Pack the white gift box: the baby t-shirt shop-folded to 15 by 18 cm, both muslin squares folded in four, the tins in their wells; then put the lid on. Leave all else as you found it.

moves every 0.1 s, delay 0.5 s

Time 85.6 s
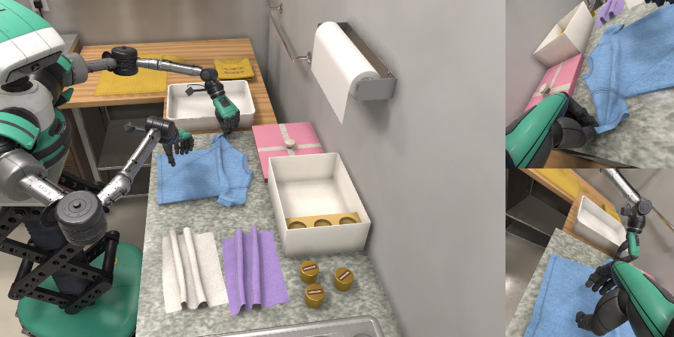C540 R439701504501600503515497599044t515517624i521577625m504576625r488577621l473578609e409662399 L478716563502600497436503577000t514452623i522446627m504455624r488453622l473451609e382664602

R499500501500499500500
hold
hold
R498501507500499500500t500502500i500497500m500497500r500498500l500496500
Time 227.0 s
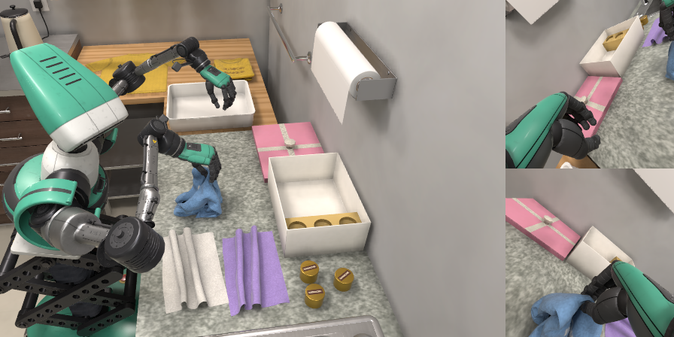C540 R473693472521598502597479513000t515536625i522551626m504550626r488547622l472549609e441665383 L476680551512599494412514545016t515469625i521438626m504438626r487437622l473435610e384678598

R514511502500500501500
R514511502e501502500
R514511502
R514510502
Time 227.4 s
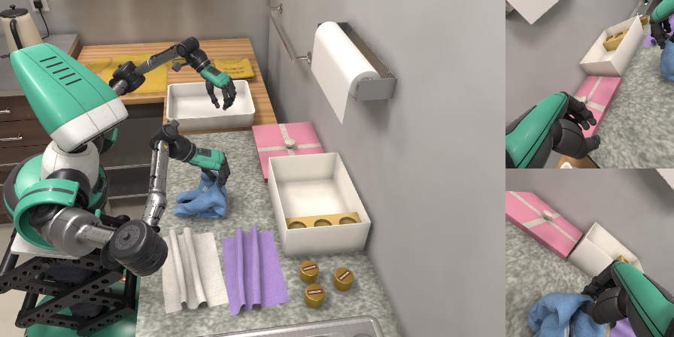C540 R478699473519598502597481513000t515536625i522551626m504550626r488547622l472549609e443668383 L476680551512599494412514545016t515469625i521438626m504438626r487437622l473435610e384678598

R514510502
R514510502
R513509501
R513508501
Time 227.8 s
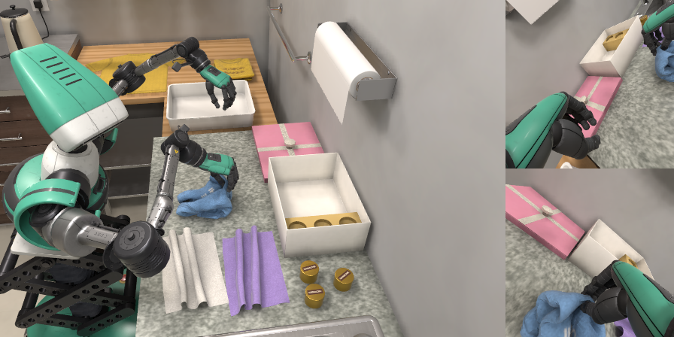C540 R485704474518598502598482513000t515536625i522551626m504550626r488547622l472549609e444670384 L476680551512599494412514545016t515469625i521438626m504438626r487437622l473435610e384678598

R512507502
R511507502
R510506501
R508504501
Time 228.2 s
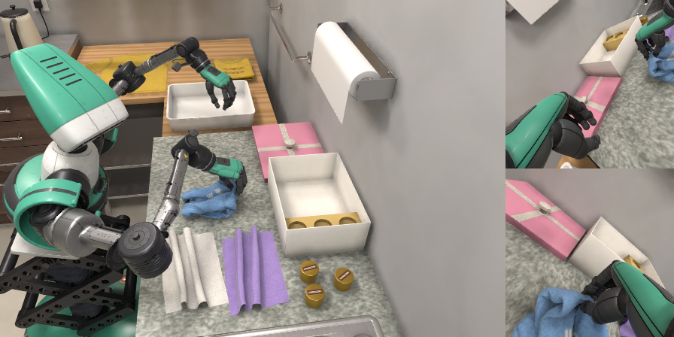C540 R491709475517598502598482513000t515536625i522551626m504550626r488547622l472549609e445672385 L476680551512599494412514545016t515469625i521438626m504438626r487437622l473435610e385678598

R506503501
R505502501
R503502500
R501501500
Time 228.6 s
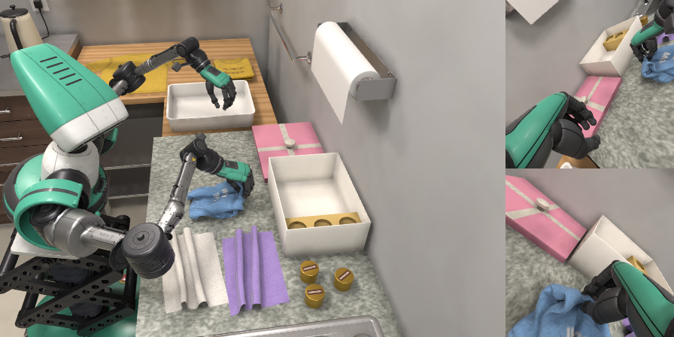C540 R495712476518598502598482513000t515536625i522551626m504550626r488547622l472549609e446675387 L476680551512599494412514545016t515469625i521438626m504438626r487437622l473435610e385678598

hold
R500499500
hold
Rt503524491
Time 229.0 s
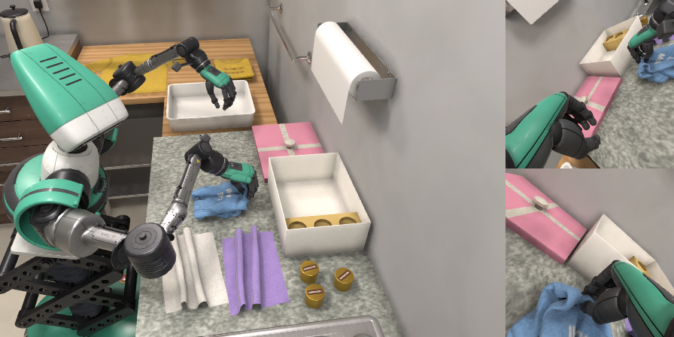C540 R499713476518598502597482513000t515536625i522551626m504550626r488547622l472549609e446676388 L476680551512599494412514545016t515469625i521438626m504438626r487437622l473435610e385678598

R499499500t502516494i498494497m500499497r499505501l499505501
R498499500t501500498i499508500m500512500r500511500l498515501
R498499499t501489500i500517501m500517500r499523502l500521500
R498499499t501485500i499518499m500514499r500517500
R498499500t500487501i499514499m500511499r500511499l501508499
R498500500t500495500i499505499r501504498l501504499
R498500500i500501500m500503500
